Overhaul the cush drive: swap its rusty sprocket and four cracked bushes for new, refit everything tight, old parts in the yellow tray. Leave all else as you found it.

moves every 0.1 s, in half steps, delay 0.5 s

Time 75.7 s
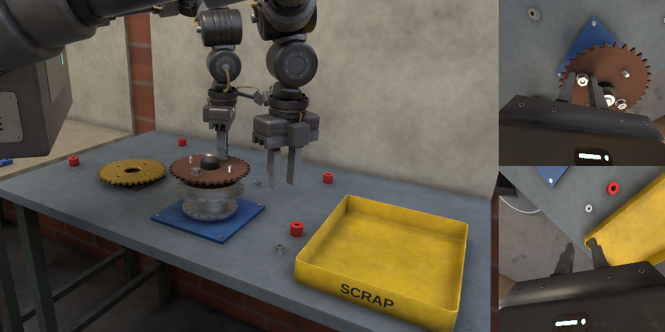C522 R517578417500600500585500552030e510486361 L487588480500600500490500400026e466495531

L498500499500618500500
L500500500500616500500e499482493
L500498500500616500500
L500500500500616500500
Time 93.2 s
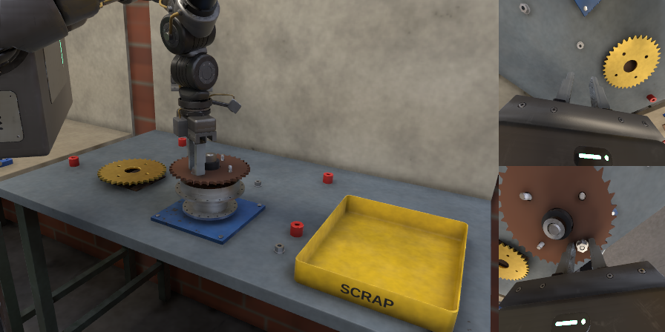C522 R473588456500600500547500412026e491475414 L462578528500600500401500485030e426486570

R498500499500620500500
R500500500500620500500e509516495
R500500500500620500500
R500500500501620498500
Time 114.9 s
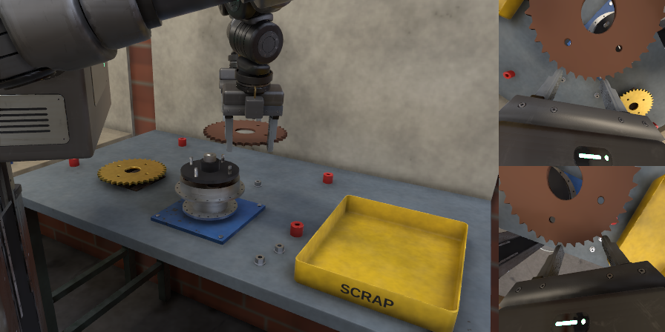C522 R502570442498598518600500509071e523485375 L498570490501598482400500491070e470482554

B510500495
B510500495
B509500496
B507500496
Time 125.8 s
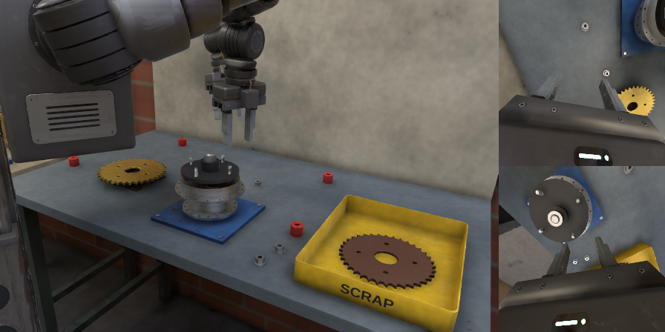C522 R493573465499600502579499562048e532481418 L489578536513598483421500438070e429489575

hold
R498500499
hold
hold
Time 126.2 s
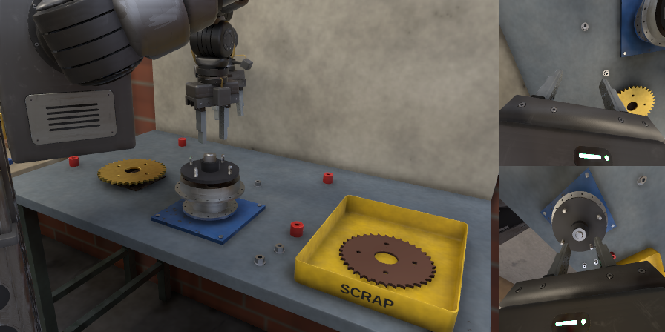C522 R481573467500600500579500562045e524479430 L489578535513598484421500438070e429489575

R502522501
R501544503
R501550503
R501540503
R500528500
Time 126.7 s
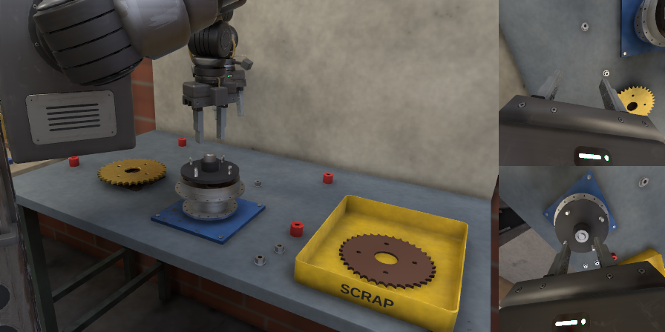C522 R480573467500600500579500562045e523479432 L489578535513598484421500438070e429489575

R501518498
hold
R500502500
hold
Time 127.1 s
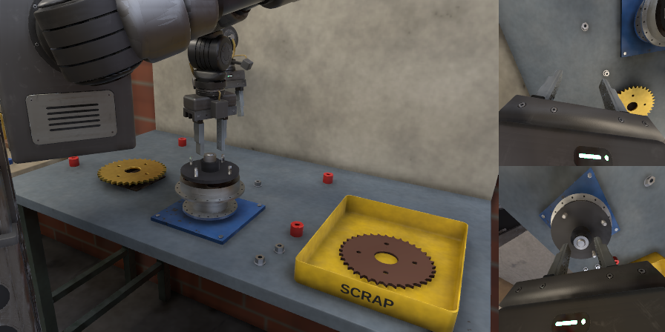C522 R480582468500600500579500562045e524485434 L489578535513598484421500438070e429489575

R500500500500500500460
R500500500500500500460
R500500500500500500460
R500500500500500500467
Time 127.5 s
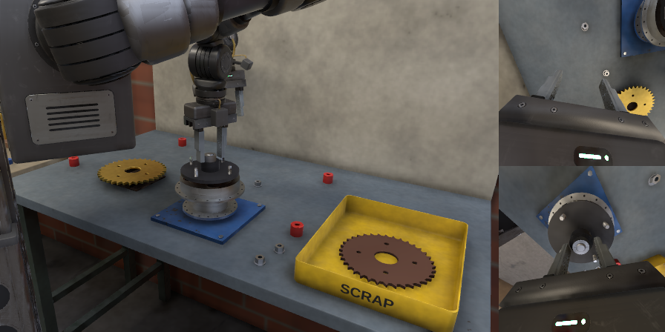C522 R480585468500600500579500562045e524489435 L489578535513598484421500438070e429489575

hold
hold
hold
hold
R502468501
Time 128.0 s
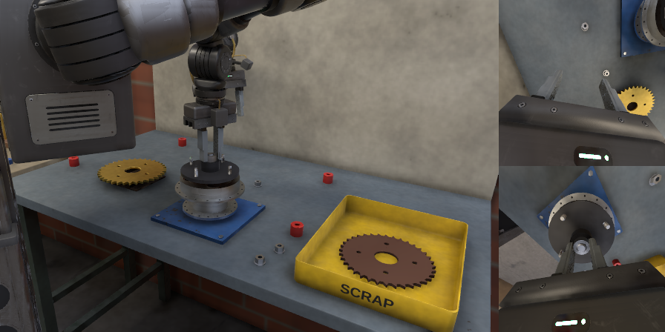C522 R480585468500600500578500562026e524489435 L489578535513598484421500438070e429489575

R511440500 L500500496
R553448499e516452454 L497498472502500501500
R596476494 L494498445503500503497
R624494491 L493498412507500505500
R631500490 L493498388508500508500
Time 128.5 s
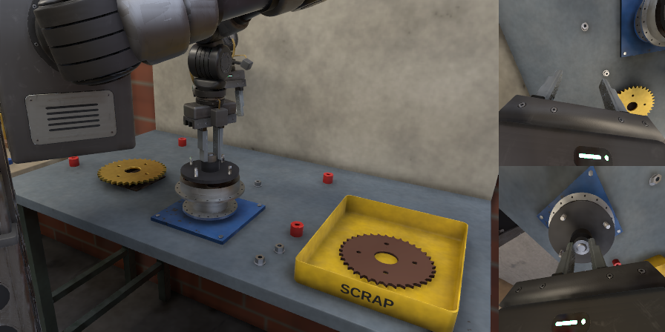C522 R480585468500600500578500562026e524489435 L489578535513598484421500438070e429489575

R629502491 L489496377508500508500
R624506491 L485494375507500505496e592474420
R616524494 L483496379507500505500
R605550496e518530479 L485496380508500508500
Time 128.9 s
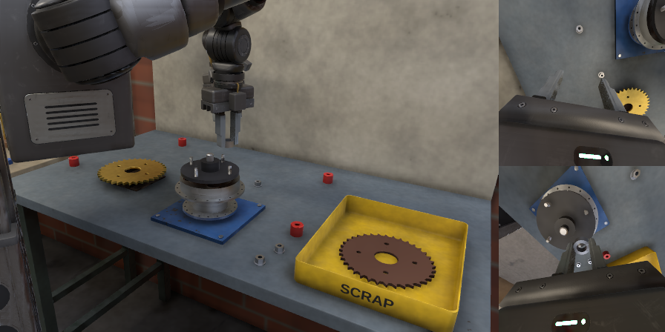C522 R493576467500600500578500562026e528481426 L487578528512598485422500438067e432489573

R578584497 L486496378508500508500
R549608498 L488498379506502507497
R518622499 L486512387506502507500
R502622501 L487526400506500507500
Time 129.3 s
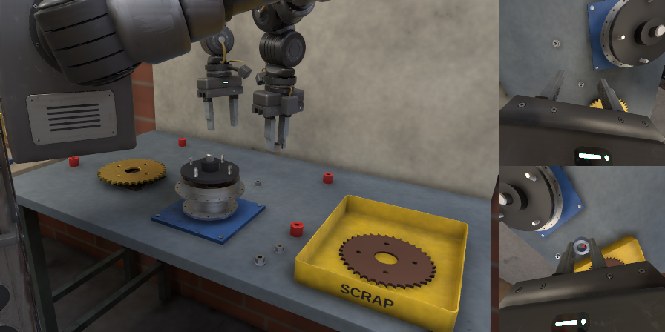C522 R520577465499600500579501562026e536484412 L485577503508599491422501438063e450485560

R497606503 L490544439505500504500e543528423
R497584503 L496556479504500502500
R497560503 L499550502
R497536503e496520509 L500534504
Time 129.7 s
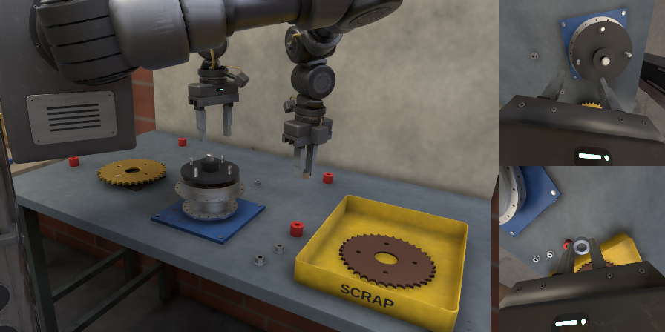C522 R535595464499600500579501562026e540494410 L482577478503600497421500438060e467481537

R497518501 L499518502
R497510501500500500519 L499510497500500500460
L498504499500500500460
L500502500500500500460
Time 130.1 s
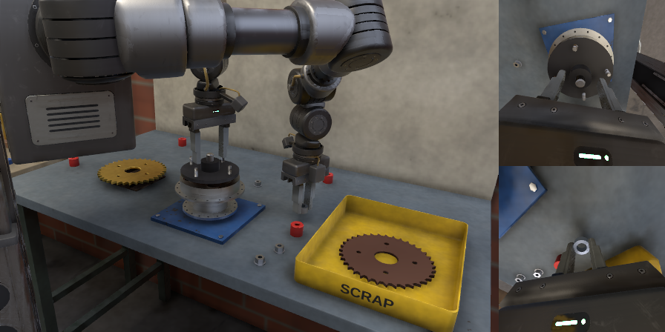C522 R535616464500600500578500562026e540511413 L480586467500600501421500438060e477486520

R500500500 L501500503500500500460
L500500500500500500460
hold
hold
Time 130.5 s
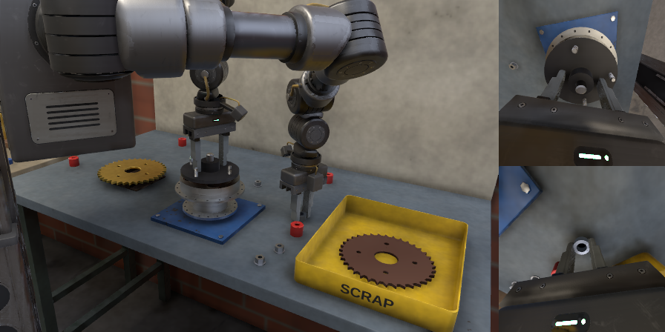C522 R534620464500600500579500562026e540514415 L480590467500600500421500438060e478491520

hold
L500476500
L500450500
L498434499
L498430504
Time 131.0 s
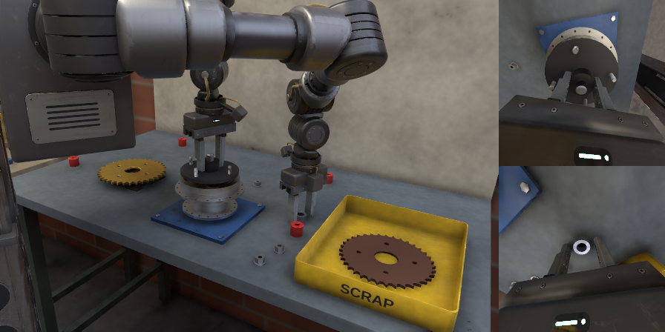C522 R534620464500600500579500562045e540514415 L480590467500600500421500438040e478491520

L503428523
L507430549
L514454583e448462573
L518480608e444486593
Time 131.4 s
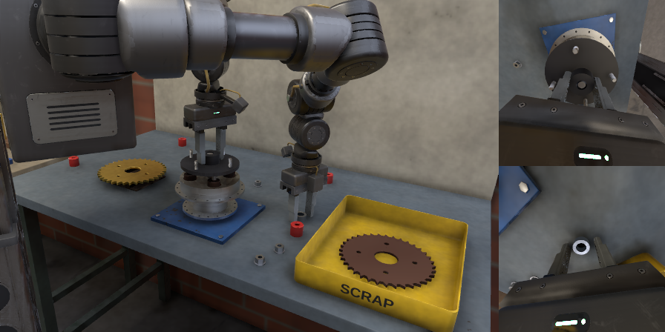C522 R535620464500600500579500562045e540514415 L480584467500600500421500438040e477487520

L519496620e443502595
L520498623500500500500e440506587
L521500621e439506578
L519504615e444510567
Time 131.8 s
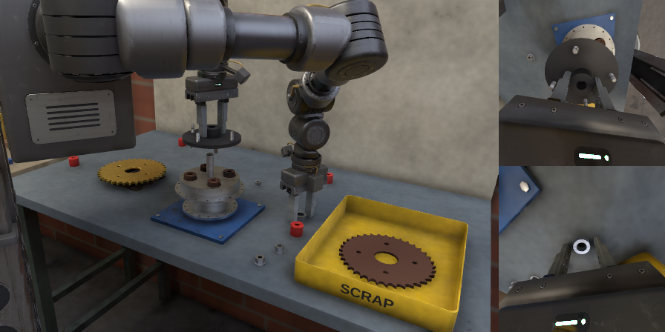C522 R535620464500600500579500562045e540514415 L481570474500600500421500438040e471476526

L518526608e458524556
L515554596e473542547
L510584566e495562531
L506606536e512574518
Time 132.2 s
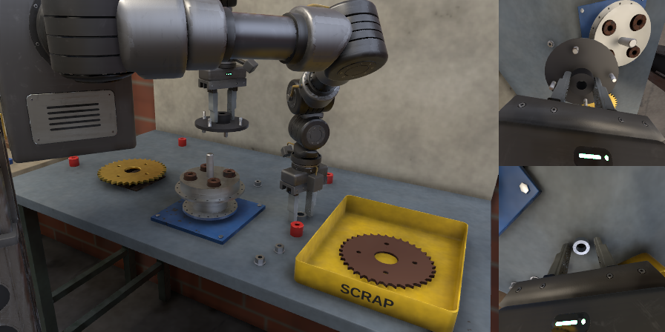C522 R535620464500600500579500562045e540514415 L486570499500600500421499438040e459476546

L502618510e524584506
L501616498e528584497
L500598496e522574494
L500578496e516560494
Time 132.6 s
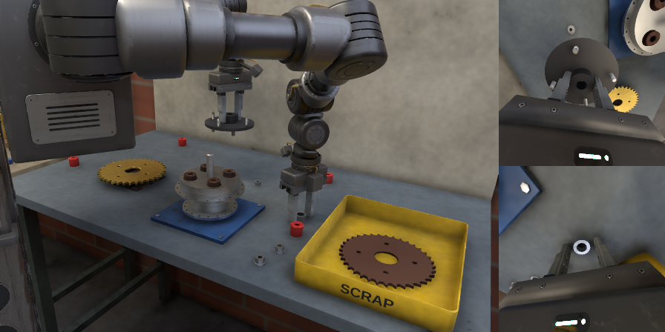C522 R534620464500600500579500562045e540514415 L490578520500600500421500438040e450481558

L500552496e508542497
L500532496e506524496
L501514498e503508499
L499510497500500500520
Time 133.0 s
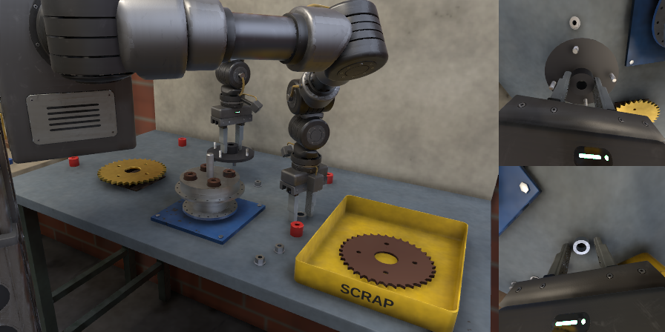C522 R535620464500600500579500562045e540514415 L490602523499600500421500438040e454498560

hold
hold
hold
hold
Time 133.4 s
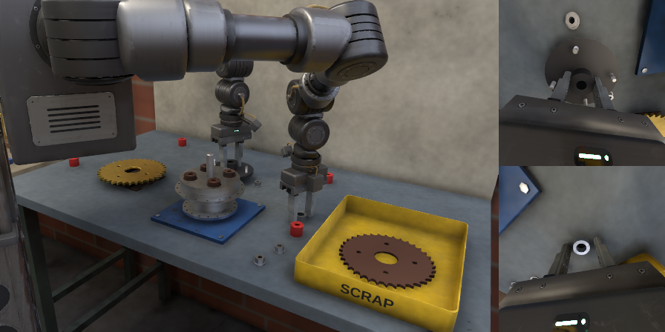C522 R535620464500600500579500562045e540515415 L490612523500600500421500438040e456508560

hold
hold
hold
R500466500 L500468500
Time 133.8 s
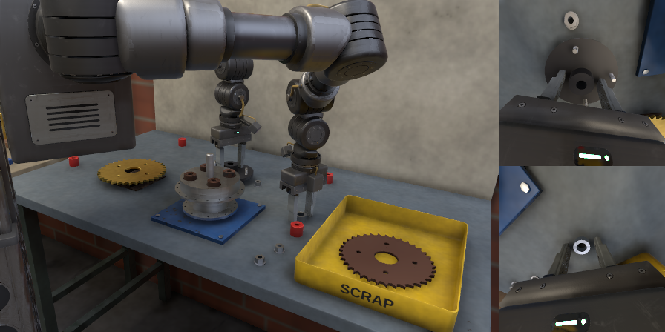C522 R534620464500600500579500562045e540514415 L490613523500600500421500438060e456509559

R500432500 L498438505500498500497
R500398500500502500500 L477434533500496500500
R496382498500504500500e499416482 L451456566500496500500e434462550
R490372502500506500500e494406484 L437478594500496500497e412474562
R480378506498506499500 L432494605500496500500e403488562
R452394514497506501500 L429500606500496500500e395506559
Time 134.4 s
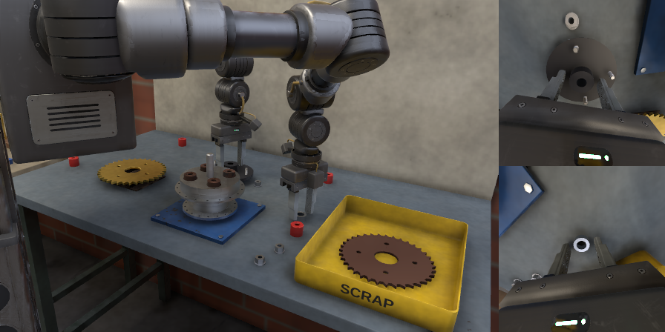C522 R535616464500600500578500562045e540513414 L491609523500600500421500438060e456507560

R422414518499506502500 L430498605500496500497e385518557
R396448522500506500500 L430500605500494500500e388518547
R381474526500506500500 L429500606500494500500e392508536
R375494530 L431500607500496500500
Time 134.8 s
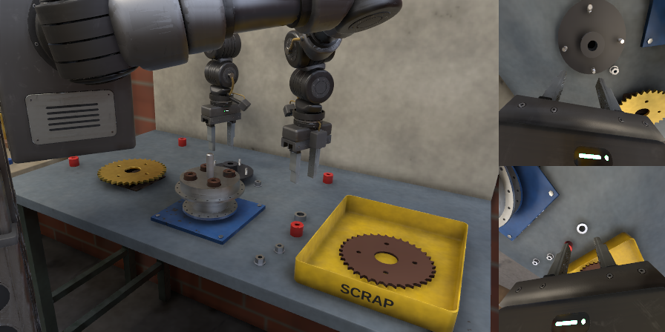C522 R533591464500600501580499559045e540496410 L481601538500600500423500436056e444499569

R373500529499504502500 L429502606500496500496e404518519
R374502528499506502500 L430500605502494501500e408520514
R379506526 L432500601e420514508
R398532523500504500500 L441500590502496501500e439506504
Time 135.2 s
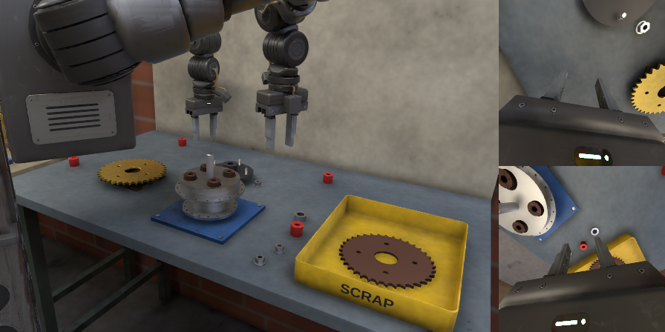C522 R516576468501600500583499556045e535483413 L466601560500600500426500433053e421501581

R423562516500504500500 L453504573
R459574508499504502500 L471514546
R488570503 L488524523500498500500
R503552499 L498520505
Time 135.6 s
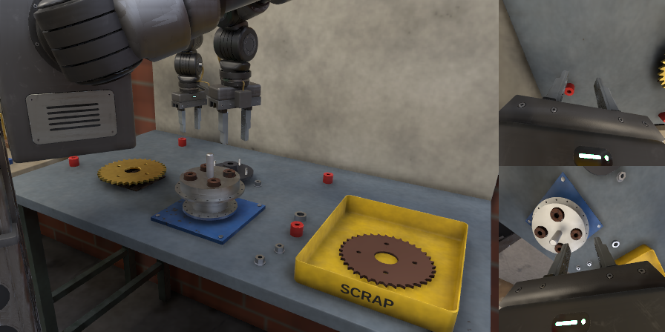C522 R490576475500600500585500553045e527483429 L452601583500600500428500431049e400504586

R501536498 L500510500
R499520497
R498510499500500500460
R502504501500500500460
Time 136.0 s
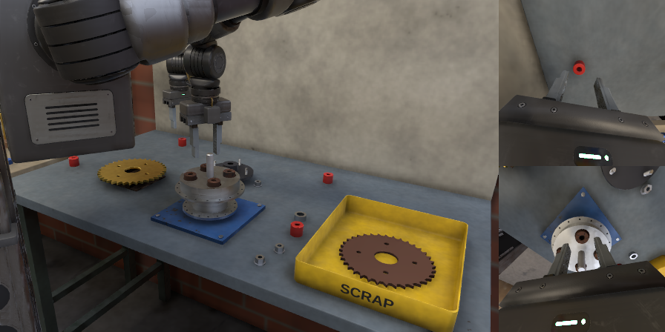C522 R477588478500600499586500550045e519492442 L443603596500600500429500430049e390506586

R502502501500500500460
R501500498502500501460
R501498498501500498471
hold
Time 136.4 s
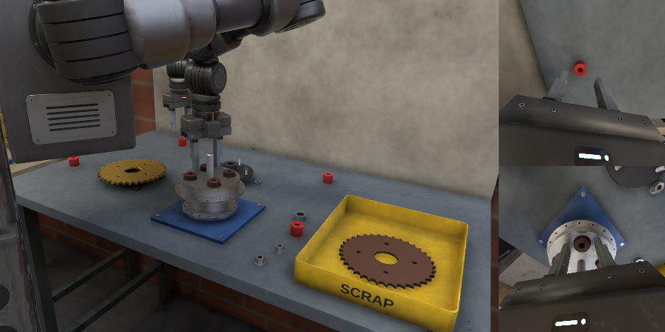C522 R477595478500600499586500551045e519499444 L443606597500600500429500429049e390507587

R500500500500500500500
hold
hold
hold
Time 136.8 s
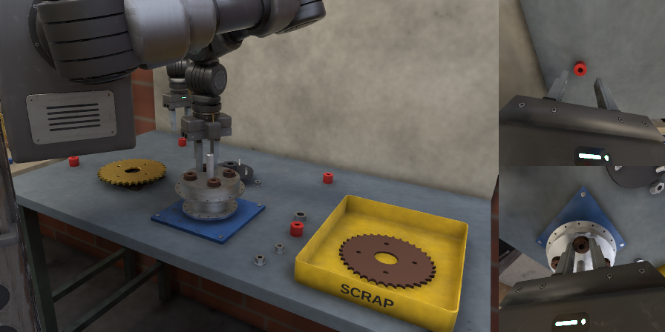C522 R477596478500600500586500551027e519499444 L443606597500600500429500429049e390507587

R498468499 L504522502
R501434498e496444489 L505544504e515530500
R507404494e502420475 L503548503
R515396485e509416460 L499540502
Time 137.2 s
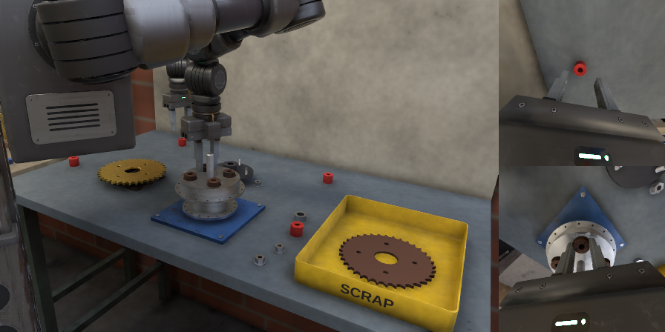C522 R477596478500600500586500551027e519499444 L443606597500600500429500429049e390507587

R545422458 L500528500502500501500
R574458432 L501516498502500501460
R591486418 L502506496500500500460
R594496415 L503500499500500500460
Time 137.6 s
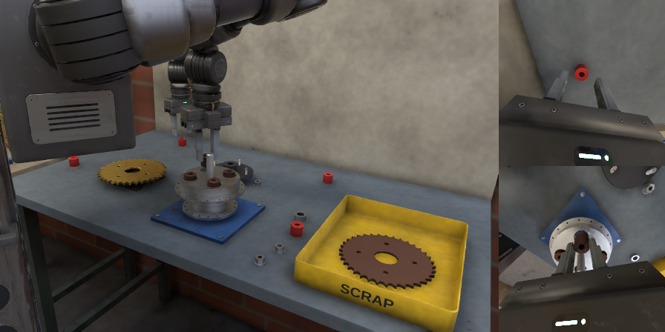C522 R477587478500600500586500550027e519494443 L444611597500600499429500429049e392510587

R594500415 L500500500500500500471
R591500418e548498386
R592500416e536488385
R592500416e521478387
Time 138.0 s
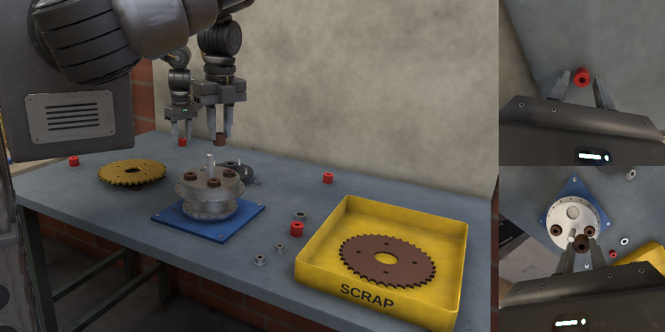C522 R488573468500600500586500551027e525481430 L444617598500600500429500429036e394513587

R594498417e516486385
R591498418e513500386
R591500418e509510390
R590508419e505518399
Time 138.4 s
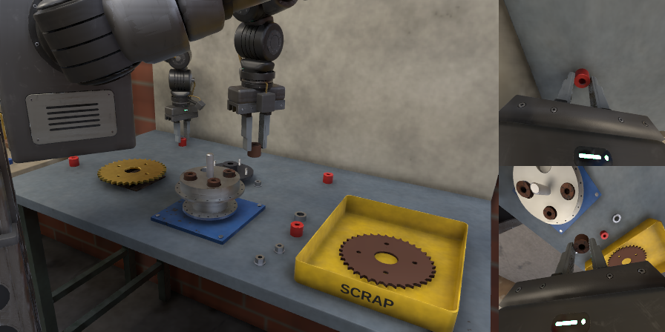C522 R507573451500600500586500551027e538481406 L444617597500600500429500429027e394514587

R583530425e504530417
R573558434e507544435
R548590456e514568469
R525612478e519586491
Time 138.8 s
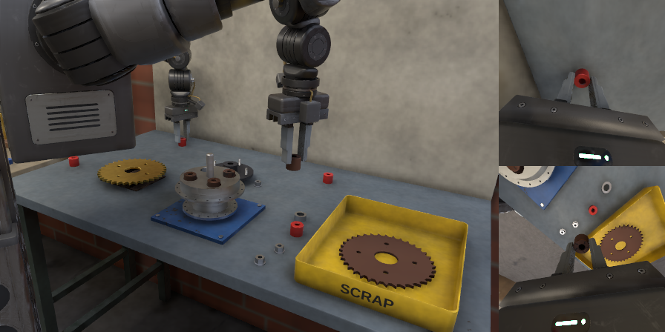C522 R526573433500600500586500551027e541479381 L444617597500600500429500429027e394514587

R509622495e519588513
R502620501e514580524
R497598503
R497570503
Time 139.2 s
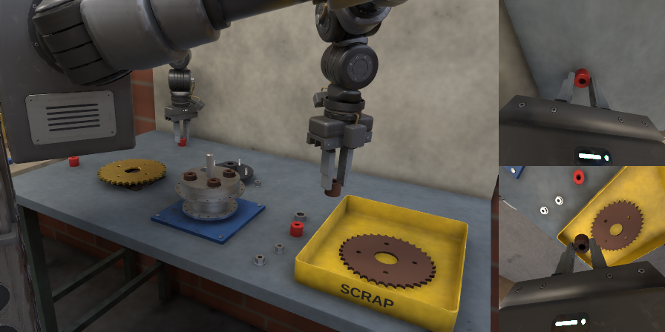C522 R542581417499600500586500551027e542485363 L444617597500600500429500429027e394514587

R497544503
R499532502
R499520502
R499512502500500500513
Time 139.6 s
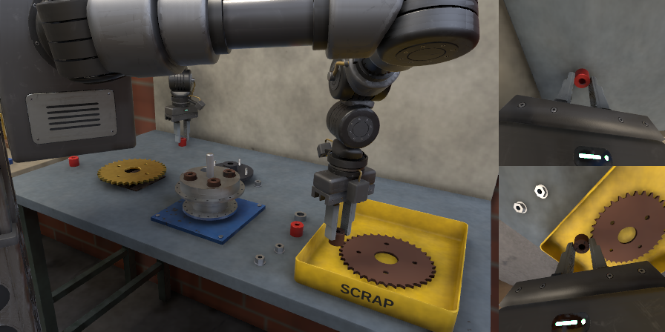C522 R544606416500600499586501551027e546502364 L444617597500600500429500429027e394513587

hold
hold
hold
hold
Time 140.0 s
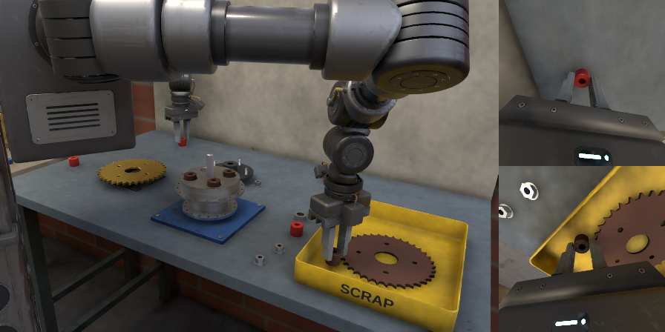C522 R544615416500600500586500551027e546510365 L444617597500600500429500429027e394514587

hold
R500476500500496500500 L500466500
R500454500500486500500 L500428500500502500500
R498440499500458500500 L500392500500506500500
R494436499500432500500e495446496 L499376497500510500500
R485426504500420500500e494436499 L503368488500512500500
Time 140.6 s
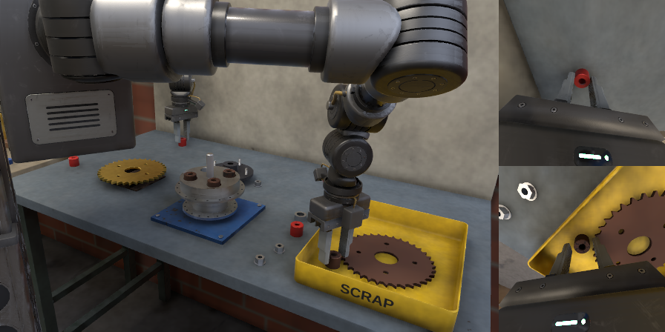C522 R544616416500600500586500551040e546511366 L444617597500600500429500429027e394514587

R473416512500422500500 L509372475499514502500e488432493
R460408517500424500500 L518392445499516502500e509424489
R456408516499430502500 L526420411499516502500e518432488
R461422514499440502500 L533454386499514502500e535448489
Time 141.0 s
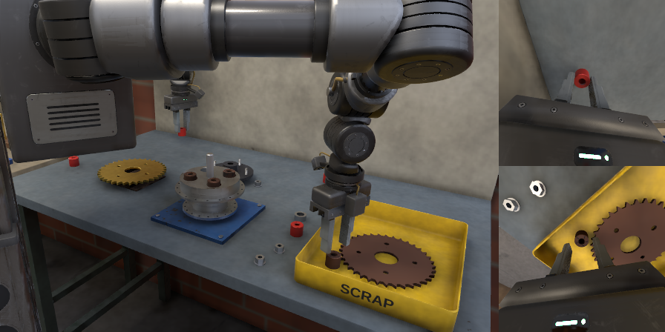C522 R544608416500600500578500562040e546506365 L444604598500600500428500431027e390508587

R471442511500456500500 L538480375499512502500e551456489
R483470508500476500500 L539496371498512499500e565462487
R494490504 L540500369498512499500
R500500500499498502500 L538500368497512501500
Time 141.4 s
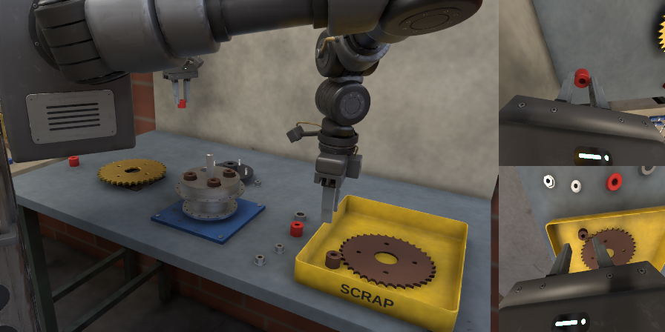C522 R539591418501600500533499594040e544492365 L446579592501600500422500438027e388495585

L538500368497512501500
R501500498 L538500368498512499500e608472462
L539500366498512499500
L538500368498512499500
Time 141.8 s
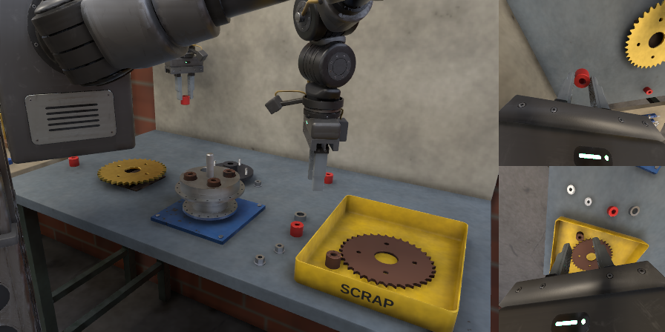C522 R532578421501600500501500600040e542483366 L453573567500600501416501445027e397485583

L539500366497512501500
L538500368497512501500e620482415
L538502368498512499500e614482404
L538500368498512499500
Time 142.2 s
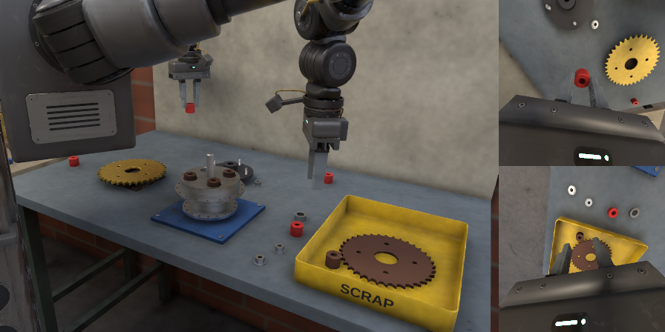C522 R532578421500600500499500600040e542483366 L460573540500600501412500453027e418480577

L537502372498512499500
L533516379500512500500
L530534393500512500500
L518556434498510499500e557544435
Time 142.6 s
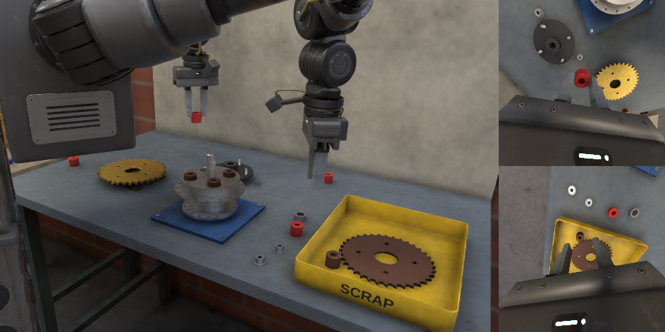C522 R532578421500600500500500600040e542483366 L468573514499600501408500460027e443476562

L507570475498508499500
L500558500
L498536504
L499518502
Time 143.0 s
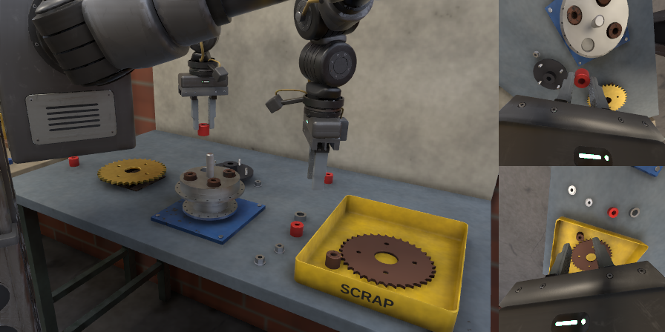C522 R532578421500600500500500600040e542483366 L475574487500600501405500468027e464475539

L500510500
hold
hold
hold
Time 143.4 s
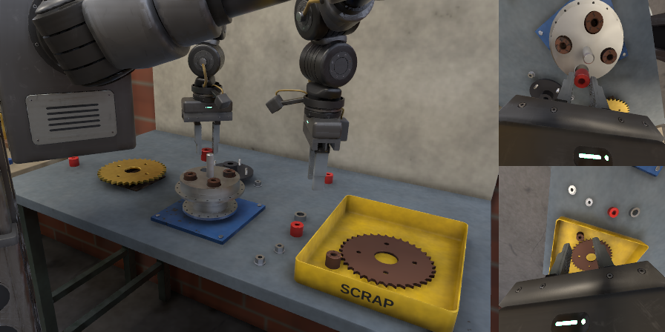C522 R533578421500600500500500600040e542483366 L477586478499600500404499474027e473485530

hold
hold
hold
hold
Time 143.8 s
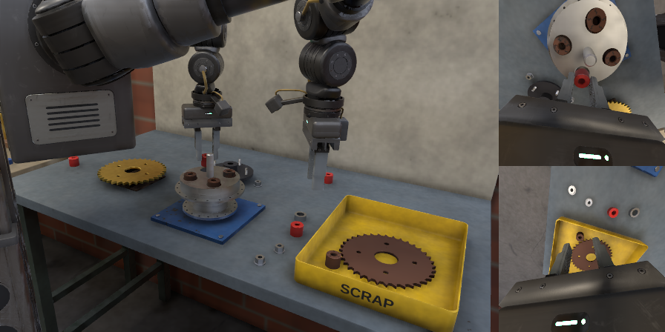C522 R532578420500600500500500600040e542483366 L477589478500600500404500474027e473488530

hold
hold
hold
L498502499
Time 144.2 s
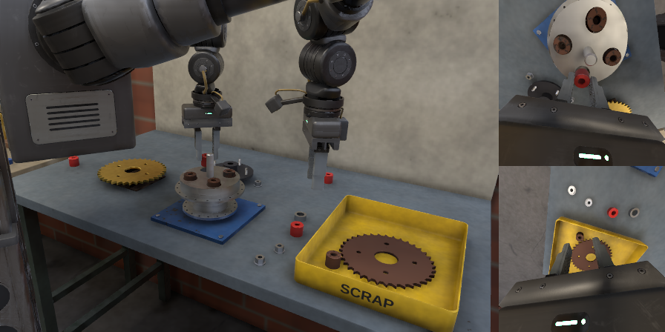C522 R532578421500600500500500600040e542483366 L477589478500600500404500474027e473488530

L497506501
L499508502
L499510502
L499510502
L499510502
L500510500
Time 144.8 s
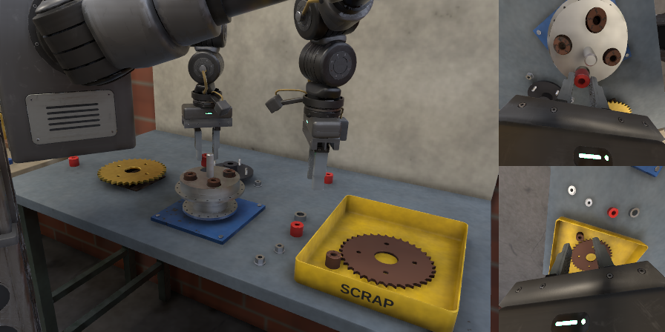C522 R532578421500600500500500600040e542483366 L477589478500600500404500474027e473488530

L500512500
L500512500
L500510500
L500510500
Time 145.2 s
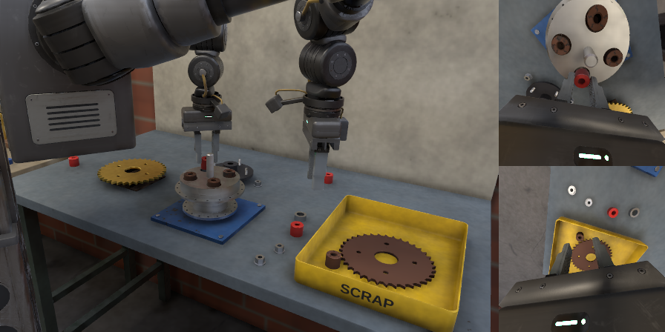C522 R532578421500600500500500600040e542483366 L477591479500600500404500474027e474490530

L500510500
L500508500500500500515
L500504500
hold
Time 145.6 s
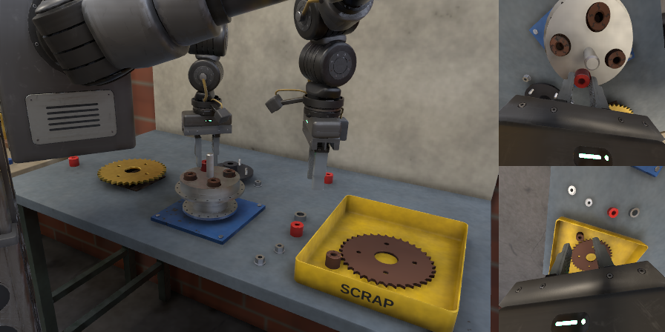C522 R532578421500600500500500600040e542483366 L477594479500600500404500474027e474492530

hold
hold
hold
R456498531 L500468500
